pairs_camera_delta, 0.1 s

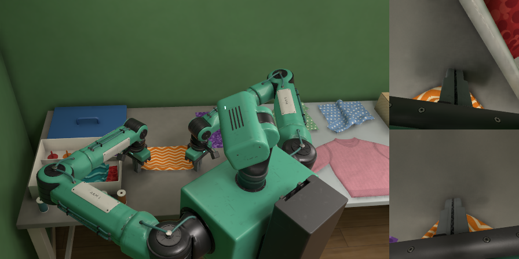R 11 155 1537, -5 75 66, -63 48 -60, 2. L -229 158 1516, -6 75 66, -77 -45 45, 2. Base. Camera 1136, 5 -75 -66

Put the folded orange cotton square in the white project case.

R: position x=-2 y=+1 z=+1 rotation rx=-0.1 ry=-0.3 rz=+0.2 grip=+2 | L: position x=+1 y=+0 z=+1 rotation rx=+0.1 ry=+0.0 rz=-0.1 grip=+2 | base forward=+0 left=+0 turn_left=+0.0
